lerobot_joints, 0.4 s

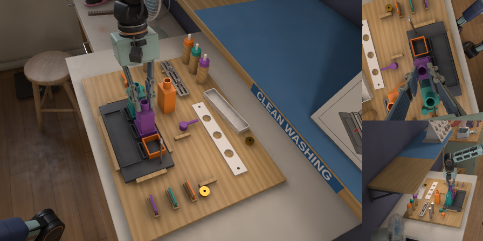R joints -33 33 -40 85 7 73 104, 538 -15 151, -8 -24 -97, -94 33 0, 23. Torso joints 308. Base. Camera 250 -398 671, 48 41 -78, 72 -69 8
{"j1.pos": -33.0, "j2.pos": 33.2, "j3.pos": -40.3, "j4.pos": 84.8, "j5.pos": 6.8, "j6.pos": 73.0, "j7.pos": 104.0, "grip.pos": 16, "t1.pos": 307.8, "forward.pos": 0.0, "left.pos": 0.0, "turn_left.pos": 0.0}

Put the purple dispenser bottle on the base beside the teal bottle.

{"j1.pos": -32.3, "j2.pos": 34.7, "j3.pos": -39.7, "j4.pos": 85.8, "j5.pos": 7.7, "j6.pos": 71.0, "j7.pos": 103.7, "grip.pos": 11, "t1.pos": 306.5, "forward.pos": 0.0, "left.pos": 0.0, "turn_left.pos": 0.0}
